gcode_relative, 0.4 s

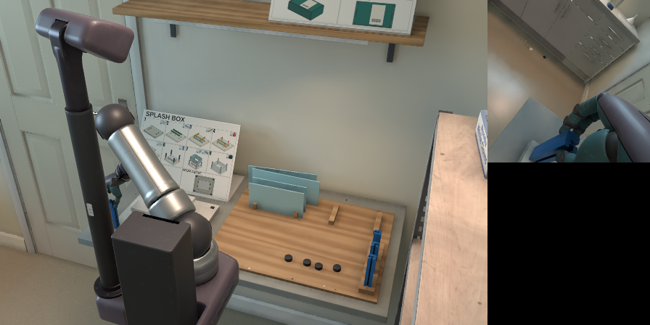R 400 475 123, 1 2 -100, -2 100 2, 15, tips 15 33 123, 23 63 124, 5 63 124, -10 43 56, -22 42 51. Base. Camera -816 -474 1202, 80 30 -53, 35 -94 -1

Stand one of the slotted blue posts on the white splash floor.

G91 G1 X2.0 Y2.1 Z13.0 A0.0 B0.0 C0.0 S16.3
M100 (thumb) -6.5 -41.1 20.7
M100 (index) 2.6 21.0 7.0
M100 (middle) -0.3 20.4 8.3
